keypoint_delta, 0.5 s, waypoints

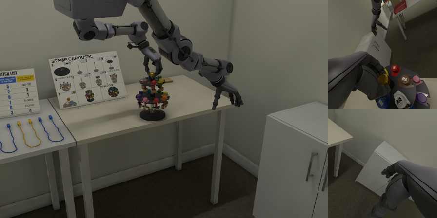R 283 617 1436, 0 100 0, 87 0 49, 96, tips 15 -12 123, 26 105 124, 5 106 125, -16 106 122, -40 102 103. L -55 560 1723, 0 100 2, -88 -1 47, 25, tips 16 -26 124, 22 -67 126, 5 -66 125, -12 -43 55, -28 -40 51. Base. Camera 1608, 0 41 91, 100 -1 0

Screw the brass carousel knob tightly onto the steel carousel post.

R500500500500500500500500500 L499500503539500506461499488t499490498i499507498m500505498r500500500l500500500 B500500500
